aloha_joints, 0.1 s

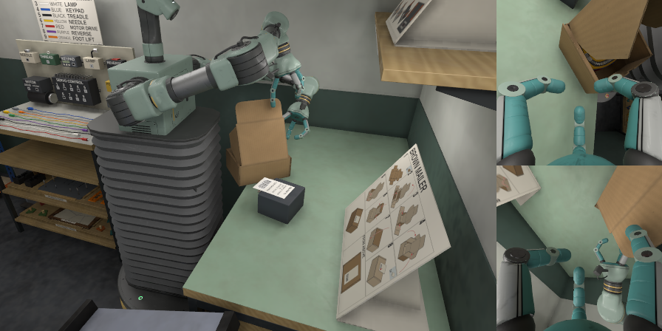R joints 111 0 -81 87 -134 123 105, 495 89 306, 36 0 -93, -46 87 -18, 68, tips 0 -22 133, 71 41 146, -19 11 133. L joints 81 52 -87 89 -81 91 -138, 473 194 105, -24 -63 -74, -71 -41 58, 47, tips 0 32 133, 27 -15 132, -28 -16 132. Torso joints 316. Base. Camera 571 -1003 645, -19 85 -49, 98 22 1
[1.421, 0.903, -1.516, 1.555, -1.411, 1.591, -2.415, 0.33, 0.000, 0.032, 0.133, 0.027, -0.015, 0.132, -0.028, -0.016, 0.132, 1.931, -0.002, -1.412, 1.525, -2.332, 2.145, 1.831, 0.48, 0.000, -0.022, 0.133, 0.071, 0.041, 0.146, -0.019, 0.011, 0.133, 0.316, 0.000, 0.000, 0.000]

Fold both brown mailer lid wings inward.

[1.381, 0.911, -1.497, 1.634, -1.402, 1.541, -2.479, 0.34, 0.000, 0.032, 0.133, 0.027, -0.016, 0.132, -0.028, -0.016, 0.132, 1.931, -0.002, -1.412, 1.525, -2.332, 2.145, 1.831, 0.48, 0.000, -0.023, 0.132, 0.071, 0.042, 0.146, -0.019, 0.011, 0.133, 0.316, 0.000, 0.000, 0.000]
